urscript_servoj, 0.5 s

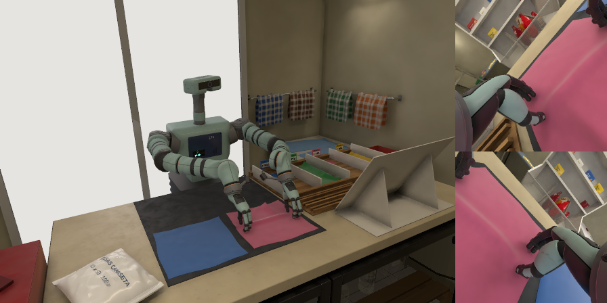R joints 92 32 -74 56 83 -75 73, 701 -103 8, 2 0 -100, 100 -6 2, 37, tips 13 13 105, 18 63 105, 3 63 105. L joints 86 26 -55 49 74 -77 58, 712 92 8, 2 -1 -100, -100 6 -2, 35, tips 13 -16 104, 18 -63 105, 3 -63 105. Torso joints 264. Base. Camera 1540 -539 589, -86 40 -31, 43 90 -5
servoj([1.6119, 0.5665, -1.2935, 0.9700, 1.4485, -1.3009, 1.2787]) # right
rq_move(139) # right
set_thumb([0.013, 0.013, 0.105]) # right
set_index([0.018, 0.063, 0.105]) # right
set_middle([0.003, 0.063, 0.105]) # right
servoj([1.5010, 0.4601, -0.9582, 0.8550, 1.2876, -1.3494, 1.0196]) # left
rq_move(145) # left
set_thumb([0.013, -0.016, 0.104]) # left
set_index([0.018, -0.063, 0.105]) # left
set_middle([0.003, -0.063, 0.105]) # left
set_torso([0.264])
set_base([0.000, 0.000, 0.0000])

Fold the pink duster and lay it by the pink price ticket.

servoj([1.6069, 0.5600, -1.2937, 0.9566, 1.4444, -1.2917, 1.2698]) # right
rq_move(192) # right
set_thumb([0.013, 0.019, 0.104]) # right
set_index([0.018, 0.059, 0.105]) # right
set_middle([0.003, 0.059, 0.105]) # right
servoj([1.5008, 0.4524, -0.9589, 0.8393, 1.2847, -1.3396, 1.0096]) # left
rq_move(158) # left
set_thumb([0.012, -0.019, 0.105]) # left
set_index([0.018, -0.059, 0.105]) # left
set_middle([0.003, -0.060, 0.106]) # left
set_base([0.000, 0.000, 0.0001])
